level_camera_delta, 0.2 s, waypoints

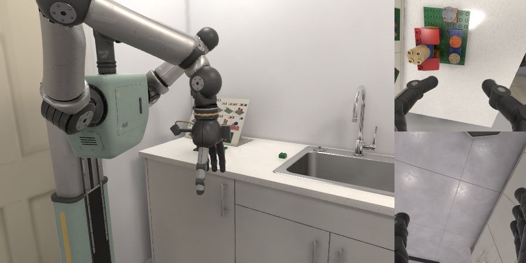R 18 269 693, 0 100 0, 27 0 96, 126, tips 0 -75 145, 23 74 147, 0 74 147, -23 74 147. L 13 252 1579, 3 100 5, -52 6 -85, 55, tips 0 37 145, 23 -101 130, 0 -36 146, -23 -100 131. Base. Camera 468, -1 22 98, 100 3 0

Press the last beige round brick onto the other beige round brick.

R500500500500500500500 L489494485499500500501t500500500i500499499m500500500r500498498 B500500500
